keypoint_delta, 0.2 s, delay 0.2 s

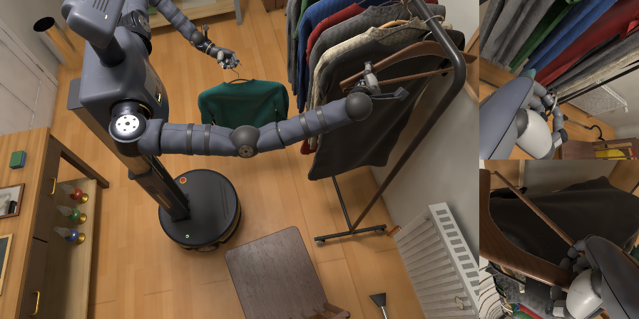R 314 749 691, 15 -9 98, 44 90 2, 16, tips 17 25 107, 17 67 108, 6 45 63, -10 43 56, -22 42 51. L -158 1046 1025, 31 26 -91, -87 -30 -39, 0, tips 17 -40 104, 20 -50 106, 7 -44 63, -10 -43 56, -22 -42 51. Camera 2151, -10 88 47, 99 12 0

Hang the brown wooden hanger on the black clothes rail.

R504507499501507499488480500t500509495i502489495m500501498r500501499l500501499 L500499500500501500500501500t500501500i501500499m500500503r500501502l501501501
